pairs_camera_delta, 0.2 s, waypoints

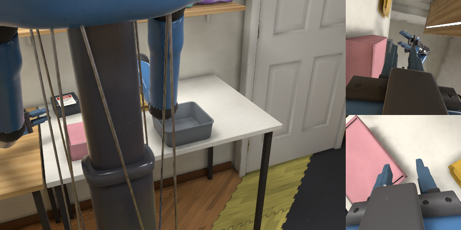R -265 -70 1511, -58 66 47, 15 -48 86, 48. L -524 -4 1419, 76 -33 55, -3 -88 -48, 24. Base. Camera 1584, -3 -88 -48

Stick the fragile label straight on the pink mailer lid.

R: position x=+0 y=+0 z=+0 grip=-3 | L: position x=+0 y=+0 z=+0 rotation rx=-0.1 ry=-0.1 rz=+0.1 | base forward=+0 left=+0 turn_left=+0.0
